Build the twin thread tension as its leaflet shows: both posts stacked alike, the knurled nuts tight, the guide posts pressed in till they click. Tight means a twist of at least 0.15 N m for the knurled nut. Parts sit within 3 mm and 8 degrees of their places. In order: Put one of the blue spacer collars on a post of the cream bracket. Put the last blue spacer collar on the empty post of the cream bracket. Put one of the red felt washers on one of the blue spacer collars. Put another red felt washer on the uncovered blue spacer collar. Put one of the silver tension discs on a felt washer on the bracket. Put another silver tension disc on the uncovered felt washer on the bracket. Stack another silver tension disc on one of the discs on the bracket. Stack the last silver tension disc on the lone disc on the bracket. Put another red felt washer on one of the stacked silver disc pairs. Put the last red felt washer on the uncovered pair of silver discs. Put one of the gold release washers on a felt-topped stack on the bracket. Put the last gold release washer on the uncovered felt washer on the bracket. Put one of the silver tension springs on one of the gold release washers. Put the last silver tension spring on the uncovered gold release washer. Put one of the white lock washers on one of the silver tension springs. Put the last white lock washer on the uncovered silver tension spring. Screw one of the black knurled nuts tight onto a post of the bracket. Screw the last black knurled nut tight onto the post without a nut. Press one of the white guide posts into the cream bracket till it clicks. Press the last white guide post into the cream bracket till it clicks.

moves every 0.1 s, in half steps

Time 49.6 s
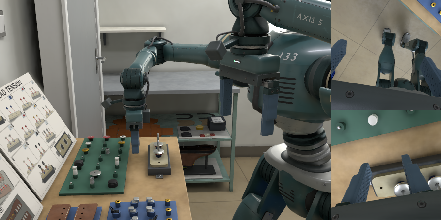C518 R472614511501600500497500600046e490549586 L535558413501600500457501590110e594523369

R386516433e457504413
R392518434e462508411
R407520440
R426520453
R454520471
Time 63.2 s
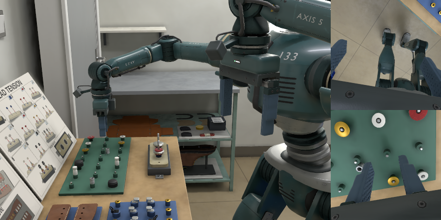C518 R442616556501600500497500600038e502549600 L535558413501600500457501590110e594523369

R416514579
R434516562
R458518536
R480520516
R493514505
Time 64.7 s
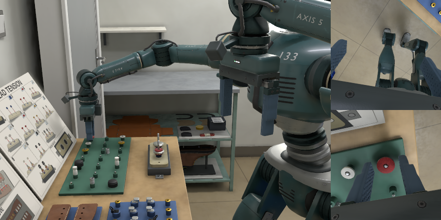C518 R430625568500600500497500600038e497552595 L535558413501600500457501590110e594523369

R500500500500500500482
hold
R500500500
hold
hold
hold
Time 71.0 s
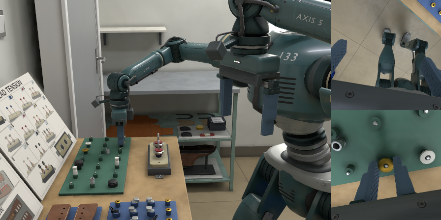C518 R459625554500600500497500600022e509551606 L535558413501600500457501590110e594523369

hold
hold
R500482500
R502464496
R519452478
R541452458
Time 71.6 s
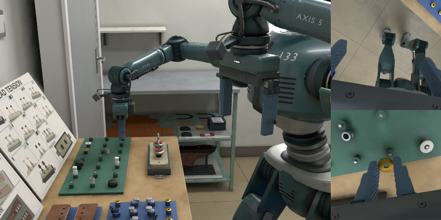C518 R462618552500600500497500600022e510550607 L535558413501600500457501590110e594523369

R559458437
R571464425e483490486 Le500500500
R576470419e473488478
R576472419
R576474419
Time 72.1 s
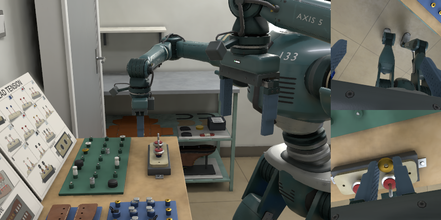C518 R480609532500600500497500600022e505548603 L535558413501600500457501590110e594523369

R576474419
R565482431
R548492449
R528502470
R511510488e492496486
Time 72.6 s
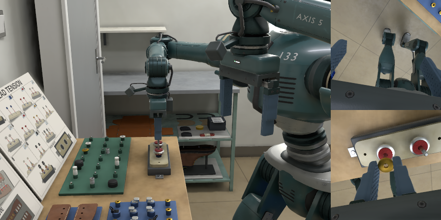C518 R492607518500600500497500600022e495547592 L535558413501600500457501590110e594523369

hold
hold
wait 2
R499502502
R499506502
R500510500
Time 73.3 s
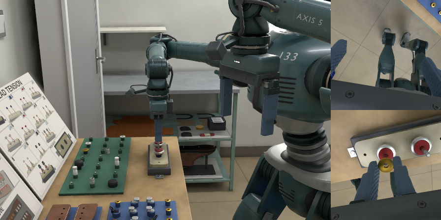C518 R492608518500600500497500600022e495547592 L535558413501600500457501590110e594523369

R500516500
R500526500
R500534500
R500532500
R500520500500500500515
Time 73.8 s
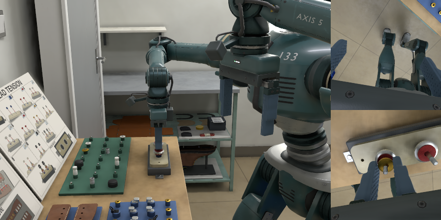C518 R493615518500600500497500600022e495549592 L535558413501600500457501590110e594523369

R500510500500500500509
hold
hold
hold
hold
R485486499
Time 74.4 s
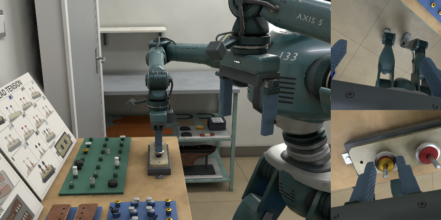C518 R492616518500600500497500600031e495550592 L535558413501600500457501590110e594523369

R466474500500500500504
R434476505
R406488513
R387502527
R380512540
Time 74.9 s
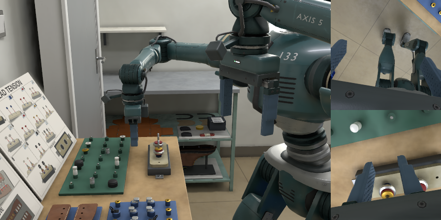C518 R471612522501600500497500600035e495549592 L535558413501600500457501590110e594523369

R378516548e499500502
R376518551e493498492
R379518550
R382518550
R397520542
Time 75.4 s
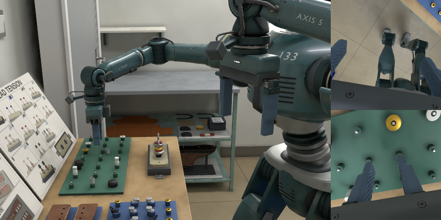C518 R440617535501600500497500600035e492549588 L535558413501600500457501590110e594523369

R418520533
R448520520
R475520509
R491514504
hold
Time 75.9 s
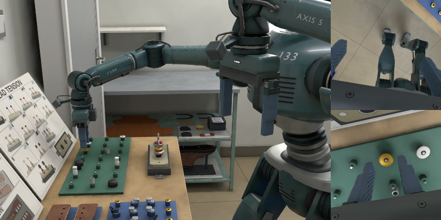C518 R430621539501600500497500600035e489552583 L535558413501600500457501590110e594523369

R500502500
hold
R501502498
R501512498
R500522500
R500522500
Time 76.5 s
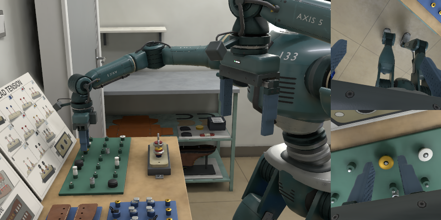C518 R431624539500600500497500600035e489552583 L535558413501600500457501590110e594523369

R500516500
hold
hold
R500500500
R500500500499500502482
hold
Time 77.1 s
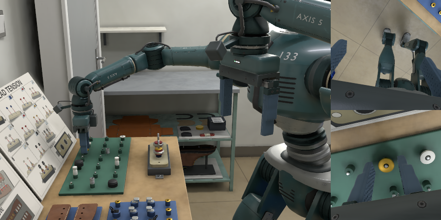C518 R431625539500600500497500600030e489553583 L535558413501600500457501590110e594523369

hold
hold
hold
R500500500500500500495
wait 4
R500480500
R507458499
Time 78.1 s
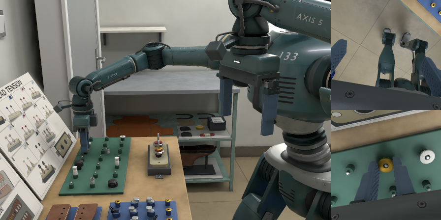C518 R431624539500600500496500600022e489553583 L535558413501600500457501590110e594523369

R540448497
R579454493
R611462492
R628468490
R636470490
